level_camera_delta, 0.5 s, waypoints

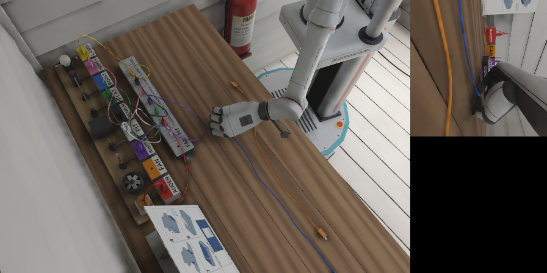R 39 1113 647, -53 65 55, -78 -10 -62, 0, tips 23 51 155, 26 80 158, 8 62 105, -14 57 94, -30 55 84. Base. Camera 1119, 0 89 46, 100 0 0

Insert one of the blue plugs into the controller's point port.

R500489502500500500501t501503498i501495497m500500492r500500493l501502494 B500500500
